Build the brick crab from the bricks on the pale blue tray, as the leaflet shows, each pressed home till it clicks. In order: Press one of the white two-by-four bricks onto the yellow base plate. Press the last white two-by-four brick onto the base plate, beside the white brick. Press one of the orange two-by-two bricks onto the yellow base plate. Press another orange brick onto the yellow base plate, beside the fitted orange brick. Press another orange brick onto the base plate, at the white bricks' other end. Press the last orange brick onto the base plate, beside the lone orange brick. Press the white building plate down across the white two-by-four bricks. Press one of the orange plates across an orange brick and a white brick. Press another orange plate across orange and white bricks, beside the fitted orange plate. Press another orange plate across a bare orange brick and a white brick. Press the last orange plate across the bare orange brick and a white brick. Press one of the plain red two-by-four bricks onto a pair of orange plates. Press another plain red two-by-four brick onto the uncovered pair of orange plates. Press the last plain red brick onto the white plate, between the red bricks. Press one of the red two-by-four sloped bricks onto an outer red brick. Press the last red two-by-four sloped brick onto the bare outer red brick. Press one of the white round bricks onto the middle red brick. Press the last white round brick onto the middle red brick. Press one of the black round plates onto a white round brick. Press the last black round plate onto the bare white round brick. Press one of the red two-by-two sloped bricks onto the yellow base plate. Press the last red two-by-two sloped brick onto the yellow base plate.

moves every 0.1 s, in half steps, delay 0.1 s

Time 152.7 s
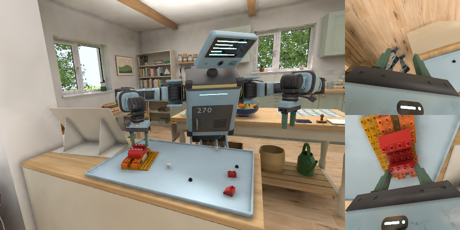C512 R451585466500600499402500519063e417526536 L635569459500600500414500448060e696524504

R500520500
R500528500
R500528500
hold
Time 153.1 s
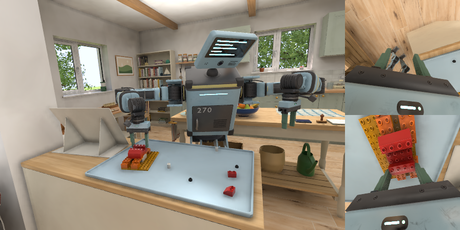C512 R451586466499600499402500519063e417526536 L635569459500600500414500449060e696524503

hold
R500514500
R500506500
R500504500
R500502500503500499514
R500500500503500499508
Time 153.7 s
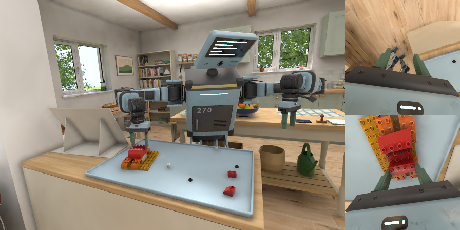C512 R451586466499600499402500519063e417526535 L635569459500600500414500448060e696524503

hold
R500500500500500500500
R500498500
R500490500
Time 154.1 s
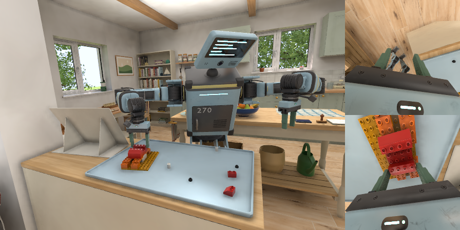C512 R451586466500600500402500519071e417526535 L635569458500600500414500448060e696524503

R501480498
R505468496
R513462489e503484486
R537472470e511480458
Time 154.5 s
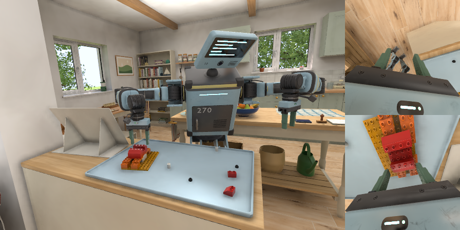C512 R452581465500600500402500519071e417526535 L635569458500600500414500448060e696524504

R560490451500498500460e522480430
R579502433500498500460e536482408
R592508422500498500460e548484397
R597526420500498500473e560494392
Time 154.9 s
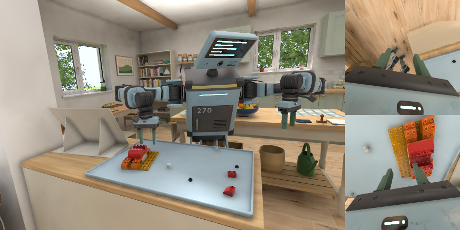C512 R466579454500600500402500518047e422521521 L635569458500600500414500448060e696525503

R594544421
R581556434
R561556449
R535542469
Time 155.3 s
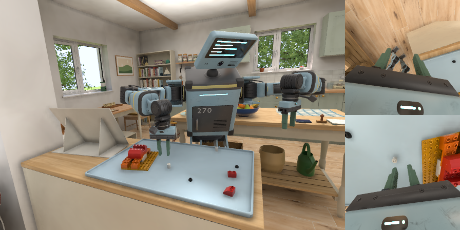C512 R485588438500600500402500518027e436522499 L635569458500600500414500448060e696525503

R516526488
R504512497
hold
hold
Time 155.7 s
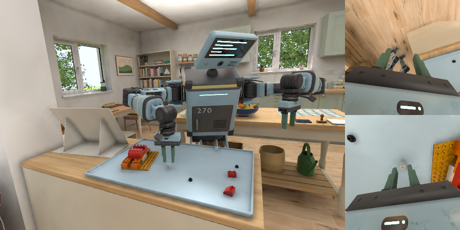C512 R489593435500600500402500518027e440525494 L635569458500600500414500449060e696525503

hold
R498506499498498499486
R497512501
R497514501
R500512500
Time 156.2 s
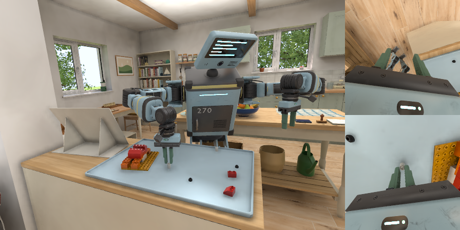C512 R488595435501600499401501517013e440526495 L635569458500600500414500448060e696525503

R500508500
R500504500
hold
R500504500500500500487
hold
